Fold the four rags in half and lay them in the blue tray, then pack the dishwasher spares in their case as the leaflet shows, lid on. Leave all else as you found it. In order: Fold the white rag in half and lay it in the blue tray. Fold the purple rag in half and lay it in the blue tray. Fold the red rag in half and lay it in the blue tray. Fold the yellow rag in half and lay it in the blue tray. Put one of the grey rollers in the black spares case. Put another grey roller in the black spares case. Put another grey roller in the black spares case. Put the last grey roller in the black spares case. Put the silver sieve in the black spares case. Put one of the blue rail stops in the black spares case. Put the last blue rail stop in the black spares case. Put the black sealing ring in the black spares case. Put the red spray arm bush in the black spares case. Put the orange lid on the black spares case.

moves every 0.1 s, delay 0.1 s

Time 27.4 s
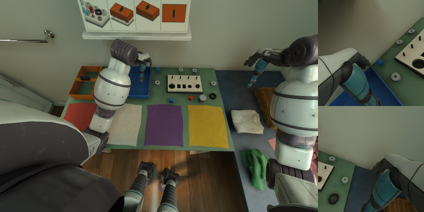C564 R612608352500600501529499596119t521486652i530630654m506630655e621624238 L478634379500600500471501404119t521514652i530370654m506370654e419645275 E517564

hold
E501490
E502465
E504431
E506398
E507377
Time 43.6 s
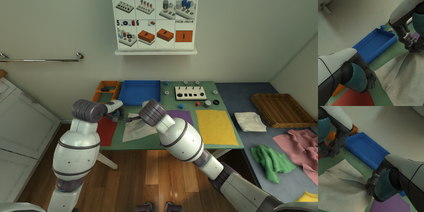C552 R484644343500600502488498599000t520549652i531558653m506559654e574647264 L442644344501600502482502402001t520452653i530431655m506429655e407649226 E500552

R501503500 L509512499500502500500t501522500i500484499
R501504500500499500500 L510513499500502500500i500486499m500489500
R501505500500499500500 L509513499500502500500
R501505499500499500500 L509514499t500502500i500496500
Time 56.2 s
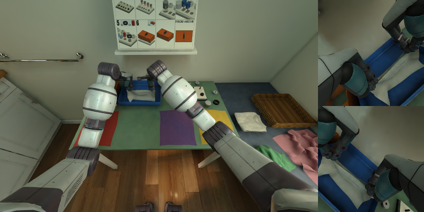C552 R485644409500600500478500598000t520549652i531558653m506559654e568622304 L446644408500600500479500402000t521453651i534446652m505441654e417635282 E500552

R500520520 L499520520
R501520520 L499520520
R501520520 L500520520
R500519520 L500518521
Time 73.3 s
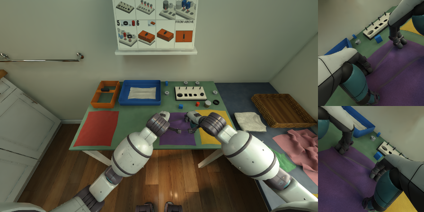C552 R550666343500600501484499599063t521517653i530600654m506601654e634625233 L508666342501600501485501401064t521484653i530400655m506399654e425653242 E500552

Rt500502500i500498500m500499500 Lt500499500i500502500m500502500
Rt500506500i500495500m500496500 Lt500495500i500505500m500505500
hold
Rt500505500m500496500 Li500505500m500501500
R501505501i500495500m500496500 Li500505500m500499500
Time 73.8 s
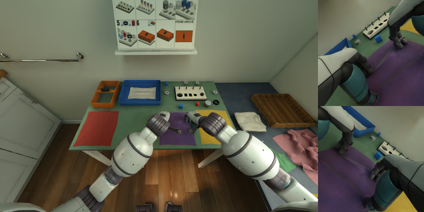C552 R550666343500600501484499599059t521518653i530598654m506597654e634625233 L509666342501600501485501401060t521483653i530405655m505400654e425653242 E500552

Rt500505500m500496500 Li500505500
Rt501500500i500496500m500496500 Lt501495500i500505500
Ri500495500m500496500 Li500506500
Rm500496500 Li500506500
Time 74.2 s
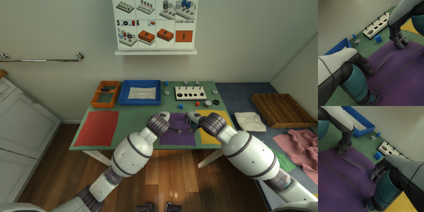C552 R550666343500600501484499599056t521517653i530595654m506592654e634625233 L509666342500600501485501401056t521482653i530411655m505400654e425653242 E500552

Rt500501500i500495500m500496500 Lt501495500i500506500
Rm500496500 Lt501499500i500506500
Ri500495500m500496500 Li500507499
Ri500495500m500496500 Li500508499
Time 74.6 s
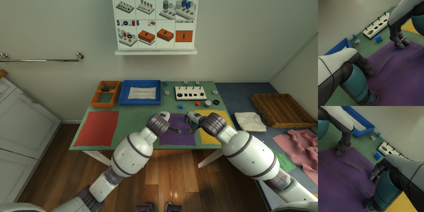C552 R550666343500600502483499599053t521516653i530592655m506587654e634625233 L509666342501600501485502401055t521483653i530415655m505400654e425653241 E500552

Ri500495500m500496500 Li500508499
Ri500494500m500495500 Li500507500
Rm500496500 Lt501489499i500507498m500503500
Ri500493499m500495500 Lt502478497i500513496m500507499
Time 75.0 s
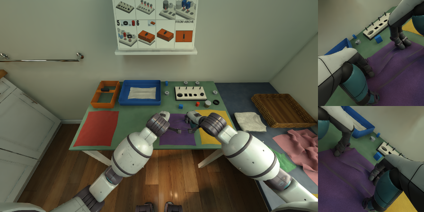C552 R550666343500600502484498599050t521516653i530591655m506582654e634625232 L509666342501600502485502401053t521484653i530419655m506401654e425653241 E500552

Ri500492499m500495500 Lt502469495i499518494m500510499
Rm500495500 Lt503471495m500508499
Ri500495500m500495500 Lt502477495i500509497m500507499
Ri500495500m500498500 Lt501488497i500507499m500508499
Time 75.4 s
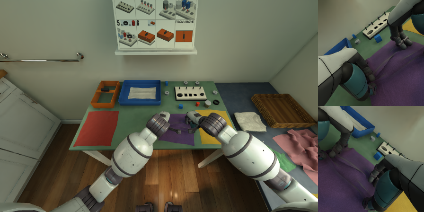C552 R550666343500600502483498599044t521516653i530584655m506577655e634625232 L509666342501600502485502401012t523456649i529436650m506411653e425653241 E500552

Ri500495500m500501500 Li500508499m500507499
Ri500494500 Lt501491498i500510498m500507500
Lt501489497i500511496m500507499
Ri500492499 Lt502487496i499512496m500506499
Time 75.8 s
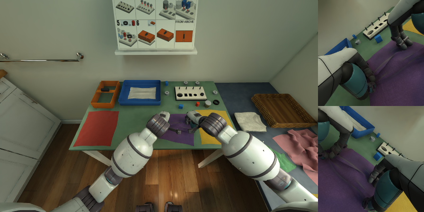C552 R550665343500600502484498599043t521516653i530582656m506578655e634625232 L508666342501600502485502401007t522455650i530437652m506418653e425653241 E500552

Ri500491499 Lt502486496i499513496m500506499
Ri500491499
Ri500490499 Lt502484495i500515495m500504500
Ri500489498 Lt502483495i499515494m500504500
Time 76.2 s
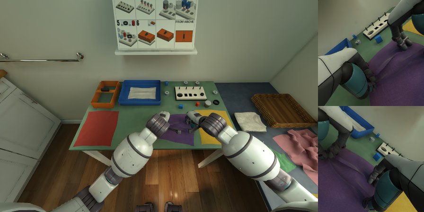C552 R550665343499600503484497599041t521517653i530580656m506578655e634625232 L509666342501600502485502401003t522455650i530439653m506424652e425653241 E500552

Ri500488498 Lt502482494i499515494
Ri500487498 Lt504481494i499516494m501503500
Ri500488498 Lt504481494m501503500
Ri500487498 Lm500503499
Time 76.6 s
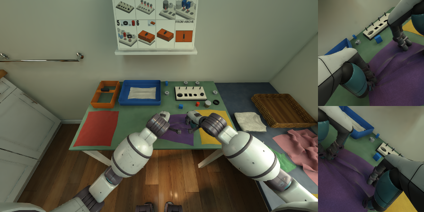C552 R550665343499600503484497599038t522518653i530575657m506578655e634625232 L509666342501600502485502401000t518452650i529443653m506428652e425653241 E500552

Ri499486497 Lt506482494i499514493m500503499
Ri499487497 Lt507481494
Rt500514499i499487495m500496499 Li499513494m500502500
Rt502523497i499485494m500493498 Lm500502500
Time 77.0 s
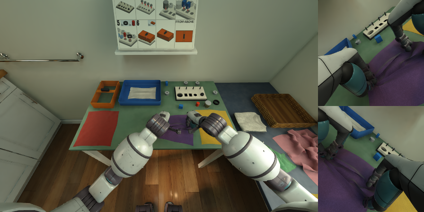C552 R550666343500600502484498599028t521521653i530562654m506577654e634625232 L508666342501600502485502401000t517449650i531444653m506430652e425653241 E500552

Rt503530495i499485493m500491497 Li497512494
Rt502528494i500488495m500493497 Lt507483494m500503499
Rt502520495i500491497m500493498
Rt502521494m500495499
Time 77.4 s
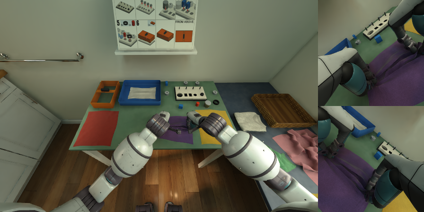C552 R550666342500600501483499599005t522534652i531553651m506567651e634625233 L508666342501600502485502401000t517448650i531444653m506430652e425653241 E500552

Rt502522494m500495500
Rt502523494m500496500
Rt502524494m500496500
Rt502525493i499490495m500496500
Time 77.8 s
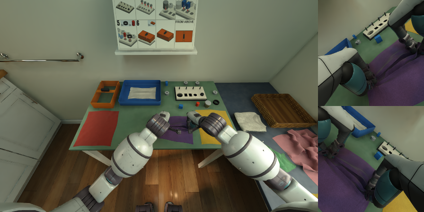C552 R550666342500600501483499599002t521535652i530554652m506561651e634625233 L509666342501600502485502401000t517448650i531444653m506430652e425653241 E500552

hold
Rt502525493m500497500
Rm500497499
hold
Rt503525492
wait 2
R501504503 L499504501
R501502503 L499502501
R501500503 L500500501
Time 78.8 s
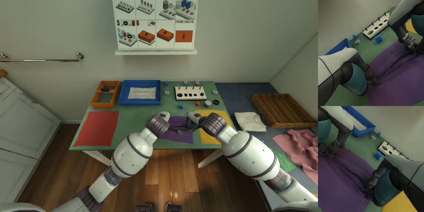C552 R550666342500600501483499599000t521537652i529556653m506559652e634625233 L508666342501600502485502401000t517448650i531444653m506430652e425653241 E500552

R500497502 L500498501
R500494501 L500495501m500503499
R500491500 L499492500
R500490499 L500490500
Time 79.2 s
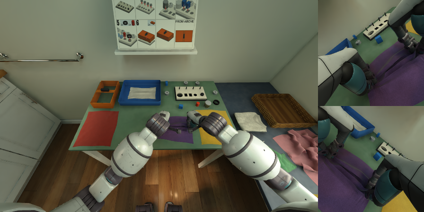C552 R550664342500600502483498599000t521538652i529556653m506559652e635624233 L508664342501600502485502401000t517446650i531444653m506431652e425653241 E500552

R500490499 L500491500
R500491500 L500491500
R500491501 L500491500
R500492500 L500490500
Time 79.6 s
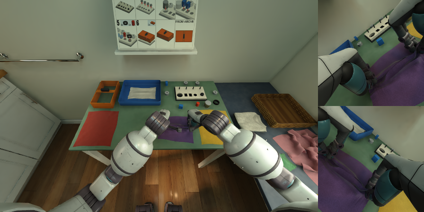C552 R550660342500600502484498599000t521538652i529557653m506559652e635624234 L508660342501600502485502401000t517446649i531444653m506432652e426652243 E500552

R500492499 L500491500
R500495499m501497499 Li498508495
hold
hold
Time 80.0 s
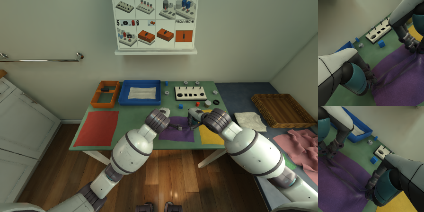C552 R550657342500600502484498599000t521538652i529557653m506560652e636623235 L508657342501600502485502401000t517445649i531443653m506431652e426652244 E500552

Lt506493498i498506497m500500501
Lt504509504i499493502m500497503
L501500499t504513503i499488502m500496502
L501501499t504516503i501484502m500494501
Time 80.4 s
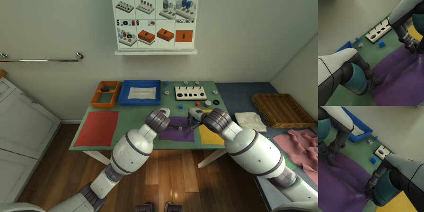C552 R550657342500600502483498599000t521538652i529557653m507560652e636623235 L508657342500600502485502401000t517447651i531438654m506429654e427652244 E500552

L502501499500501500500t502514501i501485501m500492500
L502502500t500512500i500486500m500490500
L502502500499501500500t500511500i499488500m500489500
L502502499499501500500t500510500i499489500m500490500
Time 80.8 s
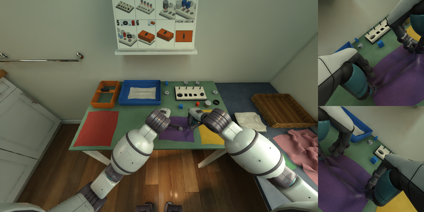C552 R550657342500600502483498599000t521538652i529557653m507560652e636623235 L509657342500600502484502401027t520466652i531419655m506419654e427652244 E500552

L502501499t501506501i499494500
L502501499500501500500
L502501500
L501502500500501500500
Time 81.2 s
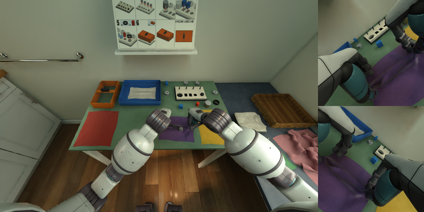C552 R550657342500600502483498599000t521538652i529557653m507560652e636623235 L510658341500600501483501402042t521474653i530411655m506411654e427652245 E500552

L501502500500501500500
L501504499
L500506500
L500509500
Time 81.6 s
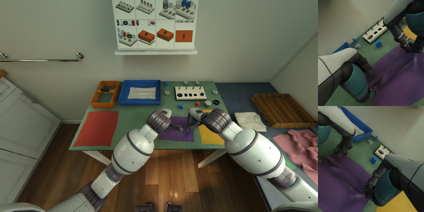C552 R550657342500600502483498599000t521538652i529557653m507560652e636623235 L510659341500600501482501402042t521473653i530411655m506411654e427652244 E500552

L500510500
L500510499
L500510500
L500510500e495499498
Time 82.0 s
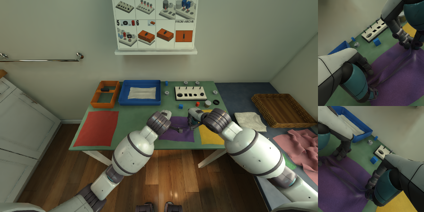C552 R550657342500600502483498599000t521538652i529557653m507560652e636623235 L510663341500600501482501402042t521473653i530411655m506411654e426653242 E500552

L500510500
L499507500
L500505500
L500505500
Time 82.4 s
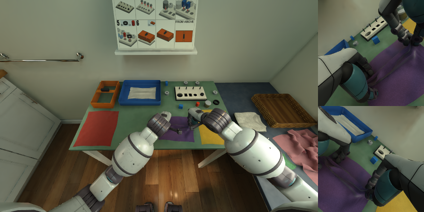C552 R550657342500600502483498599000t521538652i529557653m507560652e636623235 L510666342501600501482501402042t521473653i530411655m506411654e425653242 E500552

hold
hold
Lt500496500i500504500m500502500
Lt500494500i500505500m500504500
Li500506500
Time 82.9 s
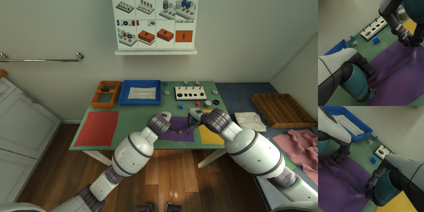C552 R550657342500600502483498599000t521538652i529557653m507560652e636623235 L510666342501600501482501402041t521473654i530412655m506413654e425653242 E500552

Lt501493499i500502499m500504500
Lt501493499m500504500
Lm500504500
Li500499500m500504500
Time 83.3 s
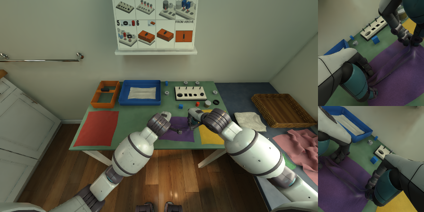C552 R550657342500600502483498599000t521538652i529557653m507560652e636623235 L510666341501600500482500402036t521472653i530413654m506417654e425653242 E500552

Lm500504500
Lm500504500
Lt501493499m500505500
Lm500505500
Lt501493500m500500499
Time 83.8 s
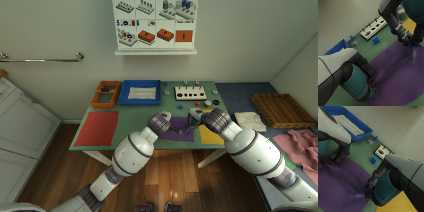C552 R550657342500600502483498599000t521538652i529557653m507560652e636623235 L510666342500600501482501402032t521469653i530413654m506421655e425653242 E500552

Lm500499500
Lt500494500
Lt500494499
Lt500493499
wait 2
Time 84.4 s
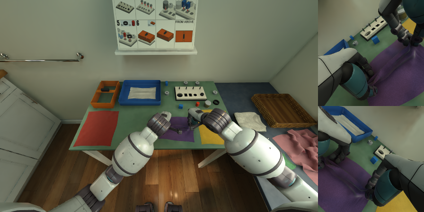C552 R550657342500600502483498599000t521538652i529557653m507560652e636623235 L510666341501600500482500402030t521467654i530413654m506420655e425653242 E500552

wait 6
Lt501494499i500502500m500502500
Lt502484496i500508498m500505498
Lt503475493i500514497m500508497
Lt503472491i500513497m500508497
Li500509498m500506498
Li500508498m500505499
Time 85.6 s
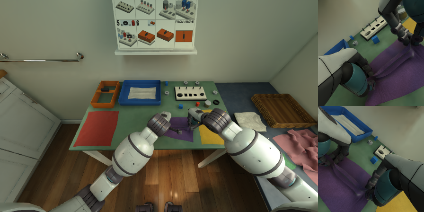C552 R550657342500600502483498599000t521538652i529557653m507560652e636623235 L510666342501600501482501402000t523446648i530423652m506427652e425653242 E500552

hold
Lt501490497i500509498m501505499
Lm501506499
L499502499t501489496i500509497m500507498
R500499500 L500500499t501488496i499510497m500507498
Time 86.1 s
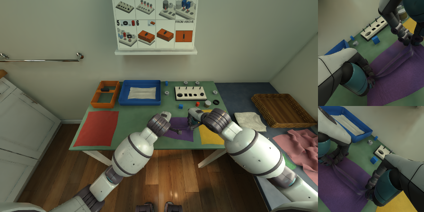C552 R550657342500600502483498599000t521538652i529557653m507560652e636623235 L510666342501600502482502402000t524446649i530424653m506428653e425653242 E500552

R500497500 L500498499
R500495501e503496505 L500493499i500511497m500507497
R500493501499499500500e504495505 L499488500t501487495m500507498
R500491500e503496505 L500484501i500512496m501507497
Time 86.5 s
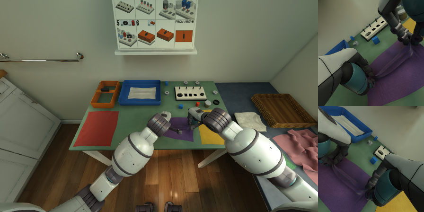C552 R550655342500600502483498599000t521538652i529557653m507560652e636622236 L510664341500600501482501402000t524445650i530424653m506430653e425652243 E500552

R500490500e503497505 L500482501t500486494
R500489500499499500500e503497506 L500480500499500501500
R500485501 L500476501
R500481501500499500500 L500472502i500512496
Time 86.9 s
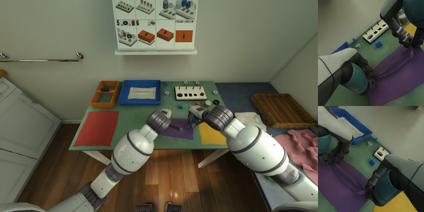C552 R550651342500600501482499598000t521538652i529557653m507560652e637621238 L510656342500600501482501402000t524445650i530424653m506430653e427652247 E500552

R500480501500499500500 L500470501e497493526
R500478501499499500500 L500469501e491489533
R499476502499499500500 L499469503e496490531
R499474503 L499470503m500507497e505493524
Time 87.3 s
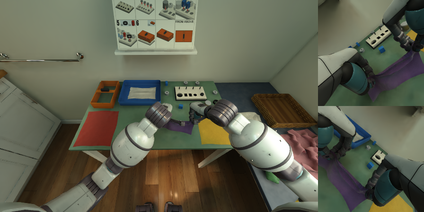C552 R550642343500600500481500598000t521538652i529557653m507560652e638619243 L510644342500600501482501402000t524445650i530424653m506430653e426649258 E500552

R497474504 L497470504499500500500
R492475506 L492472506
R485477509 L485476510
R478483511 L478482512
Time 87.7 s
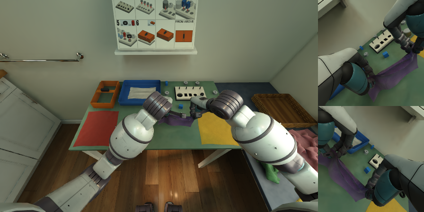C552 R548631345500600500480500598000t521538652i529557653m507560652e635619251 L508632344500600501482501402000t524445650i530424653m506430653e427646265 E500552

R474487513 L475486513
R473490513 L474490513
R473492513 L473492513
R473495513 L472494513
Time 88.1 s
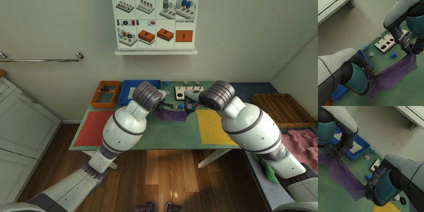C552 R538626350500600500480500598000t521538652i529557653m507560652e625623263 L498626349500600500482500402000t524445650i530424653m506430653e422644268 E500552

R472496513 L472495513
R471497513 L472497514
R471497513 L471498514
R472498513 L471498513e479493499
